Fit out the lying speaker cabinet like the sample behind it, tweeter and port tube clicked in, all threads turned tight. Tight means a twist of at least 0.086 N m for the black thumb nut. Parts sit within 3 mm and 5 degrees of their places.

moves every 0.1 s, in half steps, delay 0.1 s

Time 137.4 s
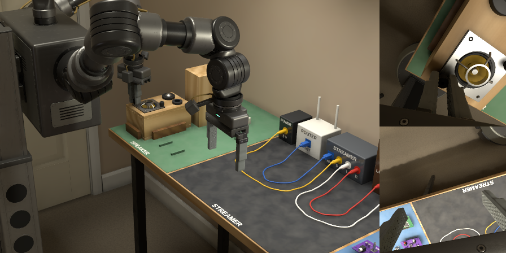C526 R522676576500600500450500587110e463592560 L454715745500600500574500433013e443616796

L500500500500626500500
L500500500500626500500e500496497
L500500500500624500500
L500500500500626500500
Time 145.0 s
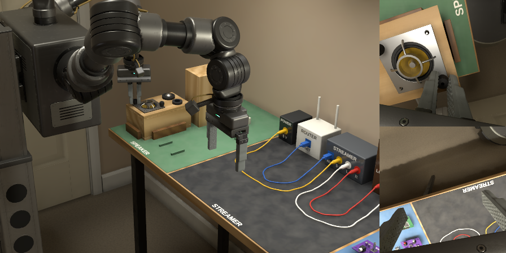C526 R522676575500600500450500587110e463592560 L454715744500600500400500503014e443616797

L499500501500624500500
L499500501500626500500
L500500500500626500500
L500500500500616500500e501496499
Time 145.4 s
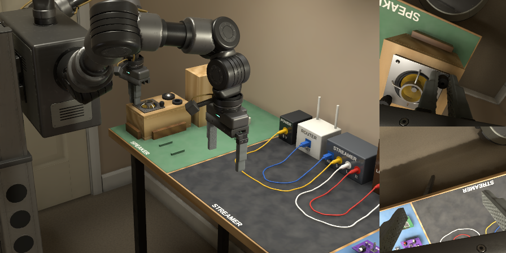C526 R522676576500600500450500587110e463592560 L454715745500600500439500579014e443616797

L500500500500576500500
L500500500500532500500
hold
hold
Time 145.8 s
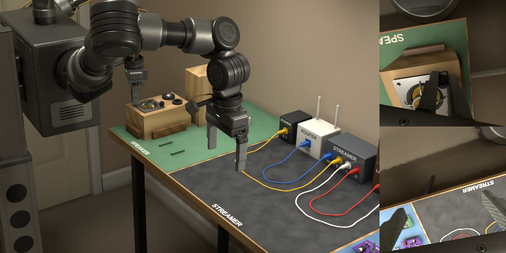C526 R522676576500600500450500587110e463592560 L454715745500600500479500598014e443616796

L500500500500486500510
L500500500500468500509
L500500500500430500500
L500498500500396500500
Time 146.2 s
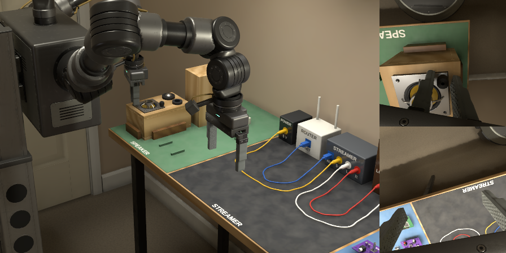C526 R522676576500600500450500587110e463592560 L454716745500600500465500594023e443616796

L500498500500378500500e499498501
L499500501500376500500
L499500501500374500500e499496499
L500500500500376500500
